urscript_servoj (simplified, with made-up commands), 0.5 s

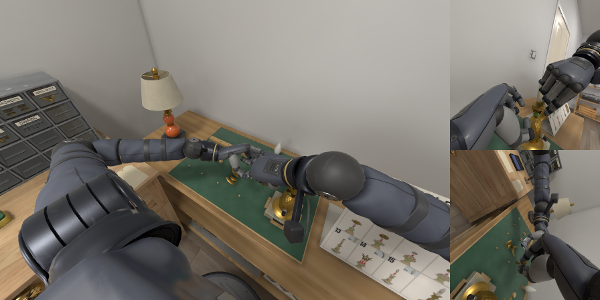R joints 78 13 -76 121 59 -72 1, 381 122 229, 41 3 -91, -12 99 -2, 0, tips 15 38 124, 16 55 126, 6 44 72, -10 40 64, -22 39 58. L joints 0 74 -22 122 164 -23 -54, 415 163 210, -2 -88 -47, -84 27 -47, 13, tips 17 -27 106, 18 -67 108, 6 -43 74, -10 -40 66, -21 -39 59. Torso joints 658. Base. Camera 113 51 612, 55 44 -71, 63 -78 0
right: servoj([1.3554, 0.2252, -1.3298, 2.1116, 1.0264, -1.2543, 0.0208])
right: rq_move(255)
right: set_thumb([0.015, 0.038, 0.124])
right: set_index([0.016, 0.055, 0.126])
right: set_middle([0.006, 0.044, 0.072])
right: set_ring([-0.010, 0.040, 0.064])
right: set_little([-0.022, 0.039, 0.058])
left: servoj([-0.0058, 1.2924, -0.3880, 2.1357, 2.8556, -0.4062, -0.9377])
left: rq_move(220)
left: set_thumb([0.017, -0.027, 0.106])
left: set_index([0.018, -0.067, 0.108])
left: set_middle([0.006, -0.043, 0.074])
left: set_ring([-0.010, -0.040, 0.066])
left: set_little([-0.021, -0.039, 0.059])
set_torso([0.658])
set_base([0.000, 0.000, 0.0000])

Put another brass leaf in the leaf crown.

right: servoj([1.3862, 0.2677, -1.3312, 2.0791, 1.3009, -1.1999, -0.4189])
right: set_thumb([0.015, 0.040, 0.124])
right: set_index([0.016, 0.054, 0.125])
right: set_ring([-0.010, 0.040, 0.065])
right: set_little([-0.021, 0.039, 0.058])
left: rq_move(219)
left: set_middle([0.007, -0.043, 0.074])
left: set_ring([-0.010, -0.040, 0.065])
